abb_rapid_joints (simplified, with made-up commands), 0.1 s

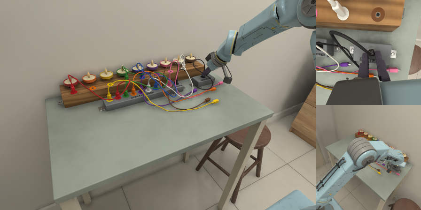R joints 22 38 8 91 19 29 -62, 690 -133 843, 51 14 -85, 27 -96 0, 15. Torso joints 373. Base. Camera 91 419 1244, 71 -38 -60, -45 -89 2
MoveAbsJ [22.2,38.1,8.4,91.5,19.3,29.5,-61.7], v10, fine, tool0;
g_MoveTo 14.8;
Set_torso [373.4];
Set_base [0.0,0.0,0.0];

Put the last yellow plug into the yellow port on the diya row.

MoveAbsJ [13.7,38.4,-2.5,84.0,6.9,46.7,-56.0], v500, fine, tool0;
Set_base [-0.2,0.0,0.0];
